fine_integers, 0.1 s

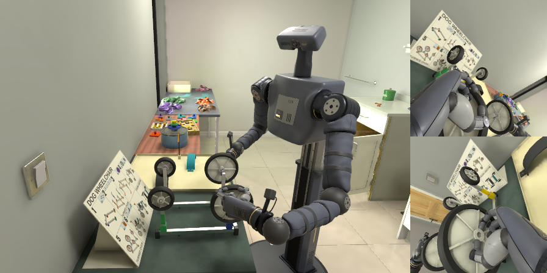R 383 -84 959, 38 92 -2, 89 -37 -27, 12, tips 17 28 107, 19 64 108, 6 45 62, -10 43 56, -22 42 51. L 501 196 1044, -45 -89 1, -89 45 1, 19, tips 17 -23 106, 17 -70 108, 6 -44 75, -10 -41 66, -22 -39 60. Base. Camera 939 869 1523, -41 -84 -35, -90 44 1
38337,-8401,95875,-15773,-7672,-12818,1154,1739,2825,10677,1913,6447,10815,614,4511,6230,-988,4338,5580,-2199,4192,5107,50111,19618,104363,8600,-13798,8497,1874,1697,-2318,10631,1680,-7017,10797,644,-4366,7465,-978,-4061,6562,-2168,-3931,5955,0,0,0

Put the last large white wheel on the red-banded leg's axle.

38488,-7974,95864,-15779,-7672,-12817,0,1694,3838,10250,2042,5139,10120,617,4435,6307,-998,4361,5558,-2130,4113,5093,50114,19637,104366,8598,-13799,8497,1936,1680,-2364,10650,1711,-7059,10811,646,-4368,7476,-983,-4064,6560,-2155,-3921,5959,0,0,-5
